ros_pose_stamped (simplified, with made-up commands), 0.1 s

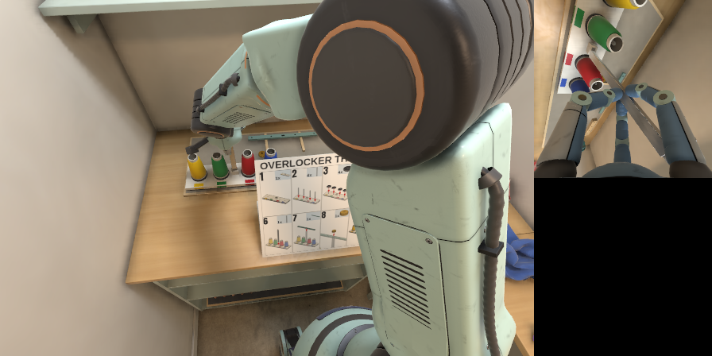R 550 249 215, 59 -3 -81, 81 -3 59, 9, tips 0 -10 144, 13 5 145, -13 5 145. Base. Camera 42 201 707, 58 -7 -81, -12 -99 0
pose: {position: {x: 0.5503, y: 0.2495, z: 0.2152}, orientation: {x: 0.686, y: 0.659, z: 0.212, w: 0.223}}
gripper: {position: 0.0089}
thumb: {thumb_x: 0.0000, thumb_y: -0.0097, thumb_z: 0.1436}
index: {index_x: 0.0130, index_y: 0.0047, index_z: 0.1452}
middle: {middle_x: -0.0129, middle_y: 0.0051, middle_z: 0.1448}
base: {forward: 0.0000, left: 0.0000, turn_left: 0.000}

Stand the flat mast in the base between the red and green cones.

pose: {position: {x: 0.5583, y: 0.2485, z: 0.2082}, orientation: {x: 0.685, y: 0.659, z: 0.214, w: 0.223}}
gripper: {position: 0.0000}
thumb: {thumb_x: 0.0000, thumb_y: -0.0098, thumb_z: 0.1438}
index: {index_x: -0.0090, index_y: 0.0017, index_z: 0.1333}
middle: {middle_x: 0.0090, middle_y: 0.0028, middle_z: 0.1328}
base: {forward: 0.0000, left: -0.0002, turn_left: 0.000}
